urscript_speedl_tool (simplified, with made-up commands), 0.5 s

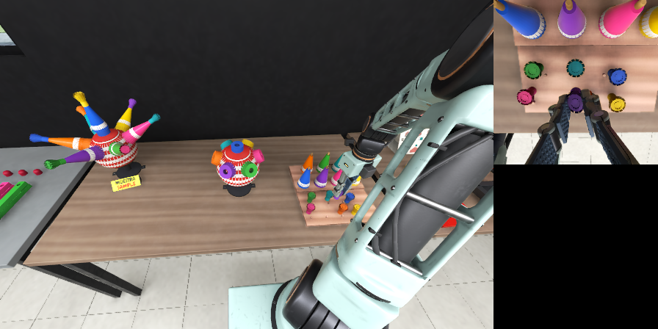R 351 554 410, 0 100 0, 95 0 32, 19. Base. Camera 661, 0 71 70, 100 0 0

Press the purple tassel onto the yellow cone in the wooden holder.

speedl(in_tool([0.087, 0.182, -0.120, -0.01, 0.00, 0.28]), a=5)
rq_move(226)
set_base([0.000, 0.000, 0.000])
